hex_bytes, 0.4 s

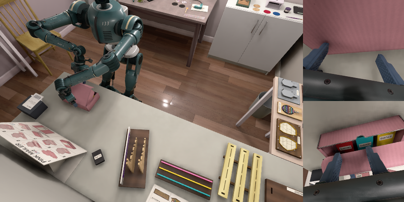R -492 866 751, -18 89 -42, 92 0 -39, 51. L -534 900 613, -18 96 20, 64 27 -72, 98. Base. Camera 976, 0 83 56, 100 -1 0

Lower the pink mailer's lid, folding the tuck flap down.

7F38018CF7F16408138A88008008008008008001BC800800800
